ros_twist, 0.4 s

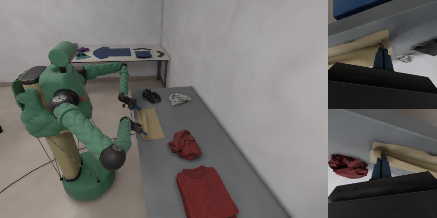R 602 -215 838, 72 1 -70, -34 88 -34, 2. L 588 145 838, 72 1 -70, 33 88 35, 2. Base. Camera 492 -1208 1814, 20 79 -58, 98 -21 5

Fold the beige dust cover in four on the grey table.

right_twist: {linear: {x: -0.005, y: 0.002, z: -0.018}, angular: {x: 0.00, y: 0.00, z: 0.00}}
right_gripper: {position: 0.003}
left_twist: {linear: {x: -0.003, y: 0.002, z: -0.017}, angular: {x: 0.00, y: 0.00, z: 0.00}}
left_gripper: {position: 0.001}
cmd_vel: {linear: {x: 0.000, y: 0.000}, angular: {z: 0.000}}
